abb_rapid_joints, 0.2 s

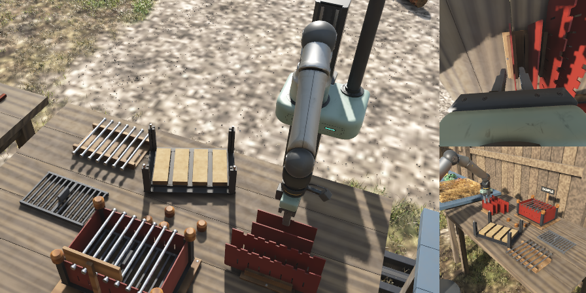R joints -6 44 3 83 -2 53 -80, 634 87 118, 0 0 -100, 100 0 0, 28. Torso joints 581. Base. Camera 1513 185 1189, -69 -25 -68, -37 93 3
MoveAbsJ [-6.4,44.0,3.0,83.1,-2.5,53.1,-80.0], vmax, fine, tool0;
g_MoveTo 27.7;
Set_torso [581.0];
Set_base [0.0,0.0,0.0];

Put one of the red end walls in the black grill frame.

MoveAbsJ [-6.7,45.9,2.4,83.7,-2.2,50.6,-80.2], vmax, fine, tool0;
Set_torso [582.0];
Set_base [0.0,-0.1,0.0];
